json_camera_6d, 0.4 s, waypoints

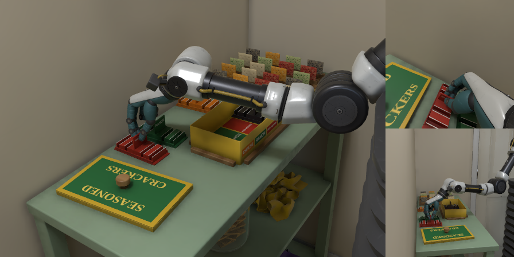R -124 15 1063, -16 92 37, -80 -34 49, 0, tips 15 42 124, 23 55 125, 6 55 125, -10 40 64, -21 39 58. Base. Camera 589, -5 -86 -50
{"arm": {"position": [-0.124, 0.015, 1.063], "rotation": [-0.573, 0.217, -0.790, -0.804, -0.338, 0.490], "gripper": 0.000, "thumb": [0.015, 0.042, 0.124], "index": [0.023, 0.055, 0.125], "middle": [0.006, 0.055, 0.125], "ring": [-0.010, 0.040, 0.064], "little": [-0.021, 0.039, 0.058]}, "base": [0.000, 0.000, 0.000]}

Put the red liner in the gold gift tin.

{"arm": {"position": [-0.123, -0.015, 1.047], "rotation": [-0.567, 0.219, -0.794, -0.809, -0.334, 0.485], "gripper": 0.000, "thumb": [0.023, 0.090, 0.089], "index": [0.018, 0.029, 0.111], "middle": [0.004, 0.032, 0.109], "ring": [-0.010, 0.040, 0.059], "little": [-0.020, 0.039, 0.055]}, "base": [0.000, 0.000, 0.000]}
